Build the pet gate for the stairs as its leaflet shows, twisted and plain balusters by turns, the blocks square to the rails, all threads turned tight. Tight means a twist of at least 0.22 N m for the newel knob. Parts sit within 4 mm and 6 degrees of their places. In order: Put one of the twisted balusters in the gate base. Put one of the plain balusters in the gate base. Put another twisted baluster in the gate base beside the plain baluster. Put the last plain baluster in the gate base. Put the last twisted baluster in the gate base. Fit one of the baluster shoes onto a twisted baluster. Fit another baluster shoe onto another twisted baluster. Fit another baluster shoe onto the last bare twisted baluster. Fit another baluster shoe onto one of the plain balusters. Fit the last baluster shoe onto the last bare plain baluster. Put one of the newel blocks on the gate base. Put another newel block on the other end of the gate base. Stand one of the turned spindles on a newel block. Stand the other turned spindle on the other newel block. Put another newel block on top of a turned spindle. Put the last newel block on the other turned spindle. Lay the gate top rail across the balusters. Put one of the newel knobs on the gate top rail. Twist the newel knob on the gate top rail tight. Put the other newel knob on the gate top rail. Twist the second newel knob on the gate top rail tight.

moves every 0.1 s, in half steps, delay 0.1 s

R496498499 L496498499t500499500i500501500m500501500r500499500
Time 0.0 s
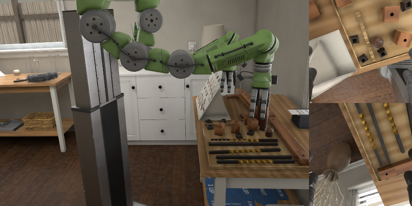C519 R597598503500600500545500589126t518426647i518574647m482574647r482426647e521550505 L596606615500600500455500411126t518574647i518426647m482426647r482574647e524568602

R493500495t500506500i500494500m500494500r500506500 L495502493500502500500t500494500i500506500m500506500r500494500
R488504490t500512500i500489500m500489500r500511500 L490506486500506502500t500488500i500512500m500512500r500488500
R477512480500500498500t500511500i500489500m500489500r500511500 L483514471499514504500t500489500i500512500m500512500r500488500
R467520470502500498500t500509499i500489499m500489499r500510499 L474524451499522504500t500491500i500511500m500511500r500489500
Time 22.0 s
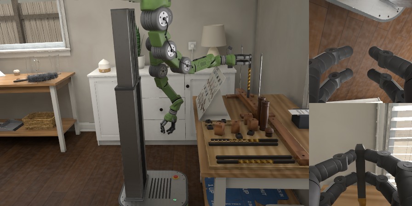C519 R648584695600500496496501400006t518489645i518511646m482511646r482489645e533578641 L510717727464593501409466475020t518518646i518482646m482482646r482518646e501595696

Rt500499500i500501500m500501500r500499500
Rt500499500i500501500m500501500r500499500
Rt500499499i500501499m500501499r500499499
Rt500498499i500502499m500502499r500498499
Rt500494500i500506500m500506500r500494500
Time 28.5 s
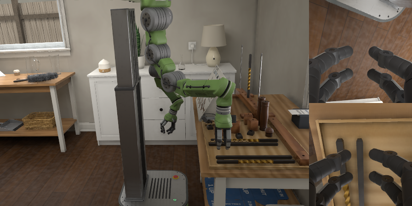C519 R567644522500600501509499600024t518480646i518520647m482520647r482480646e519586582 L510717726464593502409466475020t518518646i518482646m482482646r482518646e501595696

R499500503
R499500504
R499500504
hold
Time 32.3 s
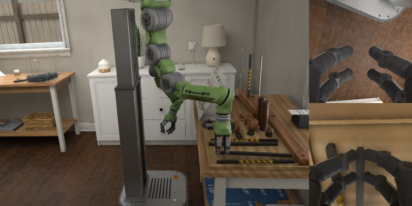C519 R567652524500600499509501600006t518490646i518511646m482510646r482488646e518588584 L510717726464593502409466475020t518518646i518482646m482482646r482518646e501595696

R509432501490486495500
R516428499485480492500
R524424496482476491500
R528426495482474491500
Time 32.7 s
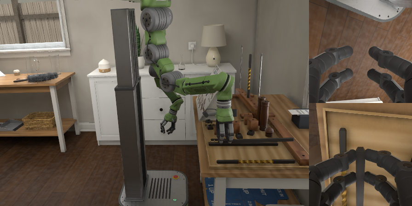C519 R570638523504600491497509600006t518490646i518511646m482510646r482488646e517587586 L510717726464593502409466475020t518518646i518482646m482482646r482518646e501595696

R530432495484474490500
R526444496487478492500
R520458496490484495500
R510474499494490496500
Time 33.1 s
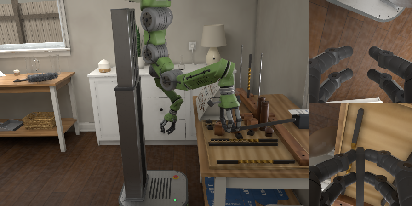C519 R576625522511598481480521596006t518490646i518511646m482510646r482488646e518585587 L510717726464593502409466475020t518518646i518482646m482482646r482518646e501595696

R504486501
hold
hold
R498498501499500496500
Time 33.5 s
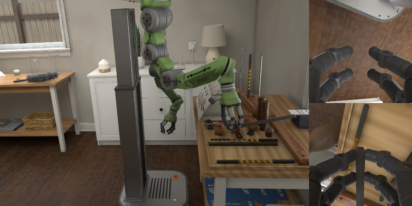C519 R578623522512597480478522595006t518490646i518511646m482510646r482488646e519585587 L510717726464593502409466475020t518518646i518482646m482482646r482518646e501595696

hold
hold
hold
R499504503e501510497 L498510501e500510500
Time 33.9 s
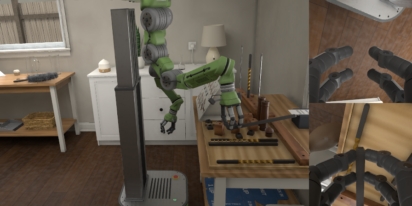C519 R578623521513597479478523595006t518490646i518511646m482510646r482488646e518585587 L510717726464593502409466475020t518518646i518482646m482482646r482518646e501595696

R499520503e501526497 L498524501e500524500
R499538503e500538500 L498540501e501538502
R498548501e498544501 L500550500e506544506
R498548501e498546501 L500552500e506546506
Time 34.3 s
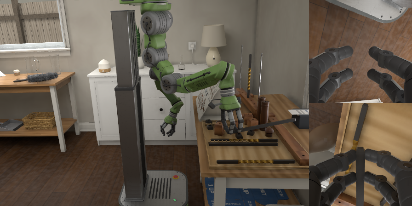C519 R578629522513597479478523595006t518490646i518511646m482510646r482488646e518590587 L510724726464593502409466475020t518518646i518482646m482482646r482518646e502600696

R498544501e500546500 L501550502e506546504
R497540503e500546500 L499544503e500546500
R497540503e500544500 L499542503e497544497
R498538501e501542497 L498540501e494544496
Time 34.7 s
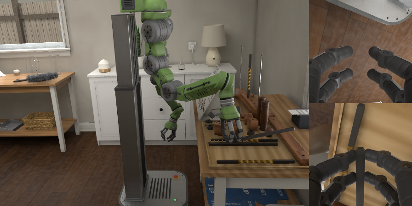C519 R578639522513597479478523595006t518490646i518511646m482510646r482488646e518600587 L510734726464593502409466475020t518518646i518482646m482482646r482518646e503609698

R498528501e503540497 L500530500e489540491
L500514500e491522492
hold
R499496503
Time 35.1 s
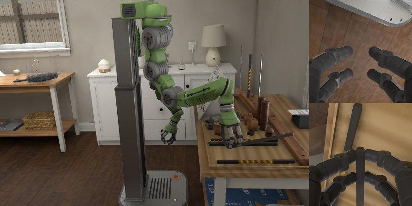C519 R578644521513597479478523595006t518490646i518511646m482510646r482488646e518607587 L510739726464593502409466475020t518518646i518482646m482482646r482518646e501617696

hold
hold
R508494506499498498500
R521488512495494497500
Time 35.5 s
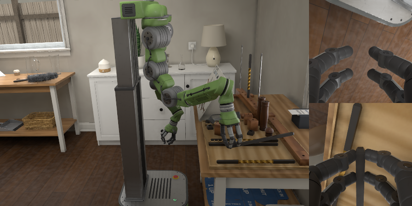C519 R578644522513597479478523595006t518490646i518511646m482510646r482488646e518607587 L510739726464593502409466475020t518518646i518482646m482482646r482518646e501617696

R539478523491488499500
R557472534487482498500
R574466546480478498500
R580462554477474499500
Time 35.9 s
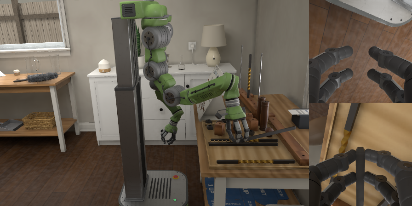C519 R588640527515595473468531590006t518490646i518511646m482510646r482488646e521607588 L510739726464593502409466475020t518518646i518482646m482482646r482518646e501617696

R582460560477472499500
R578460561474472498500
R573460563474474498500
R567458565473474496500
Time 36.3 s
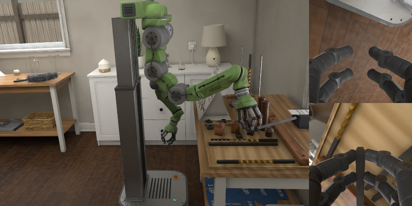C519 R606632539521589459451546574006t518490646i518511646m482510646r482488646e527606593 L510739726464593502409466475020t518518646i518482646m482482646r482518646e501617696

R565456565473474494500m500460471
R561454566473474494500
R559450565475474493500
R556448564474474492500
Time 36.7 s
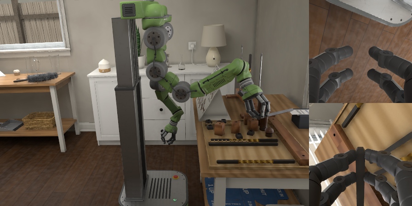C519 R620623552532578447440560553006t518489646i518511646m482510646r482488646e531605599 L510739726464593502409466475020t518518646i518482646m482482646r482518646e501617696

R553444567474476490500
R551442568474476490500
R547440567474476490500 L498500501
R545438567474476490500
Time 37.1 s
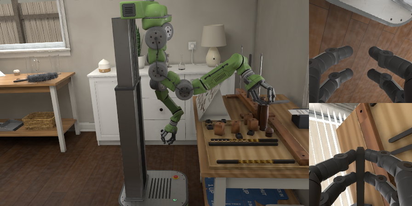C519 R632611566546565439436572528006t518489646i518511646m482510646r482488646e534604604 L510739726464593502409466475020t518518646i518482646m482482646r482518646e501617696

R543436568473476488500
R540434567472478486500
R537432568472478486500
R533430569472478486500
